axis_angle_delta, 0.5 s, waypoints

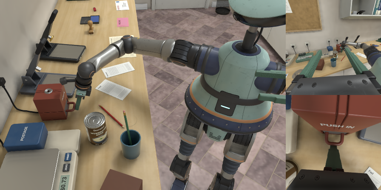R 336 -620 30, 17 -29 -94, -86 -52 1, 0. L 315 67 430, 24 -97 -7, -97 -24 5, 80. Camera 879 0 847, -64 -33 -69, -45 89 0

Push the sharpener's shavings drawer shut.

right position: 0.0 -0.1 0.0; rotation: -0.75 -0.61 -0.28 0.2; gripper: 0.0
left position: 0.0 0.0 0.0
